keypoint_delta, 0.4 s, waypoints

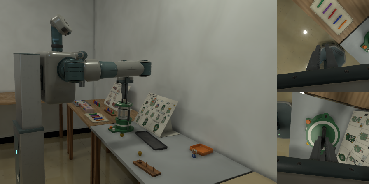R -96 326 1695, 0 100 0, 83 0 55, 11. L -474 271 1872, 0 100 0, 98 0 -19, 16. Base. Camera 1348, 1 16 99, 100 -4 0

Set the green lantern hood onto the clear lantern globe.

R500511500510501506491501494 L500500500 B500500500
